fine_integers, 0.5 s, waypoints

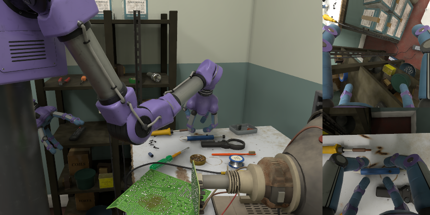R 670 -214 822, 29 31 -91, 6 -95 -30, 54, tips 0 -36 179, 37 0 179, 0 37 179, -37 0 178. L 332 280 744, 43 -64 -64, -90 -36 -24, 195, tips 0 110 179, 110 0 179, 0 -110 179, -110 0 179. Camera -247 -779 1233, 73 62 -30, 65 -76 0
66964,-21445,82238,-27976,-271,-4231,5368,0,-3647,17869,3701,-13,17868,18,3681,17912,-3659,30,17839,33206,28039,74389,20852,-15864,11658,19540,0,10979,17881,10987,1,17877,1,-10987,17877,-10987,1,17877

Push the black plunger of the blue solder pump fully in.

65611,-20905,77925,-30853,-440,-824,5389,0,-3632,17918,3628,-13,17860,-64,3688,17907,-3717,24,17866,33212,28039,74390,20850,-15858,11663,19540,0,10979,17881,10987,1,17877,1,-10987,17877,-10987,1,17877
